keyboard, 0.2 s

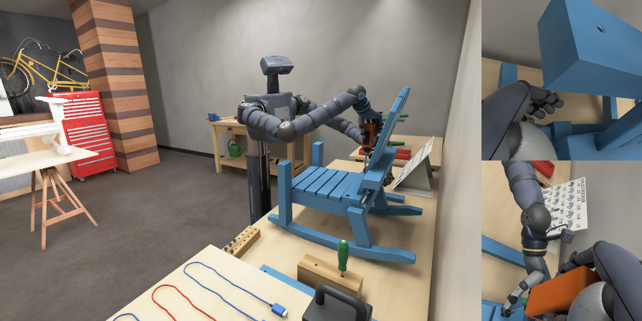R 560 254 1058, 9 99 -5, 81 -4 58, 37, tips 15 21 124, 21 71 125, 4 74 125, -14 64 121, -27 68 109. L 606 448 1036, -71 40 -58, -71 -36 61, 86, tips 15 4 124, 21 -98 125, 4 -97 125, -13 -97 122, -24 -87 108. Base. Camera 664, -2 30 95, 100 7 0

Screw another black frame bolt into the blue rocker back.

R> r3 w1 x15 L> x15
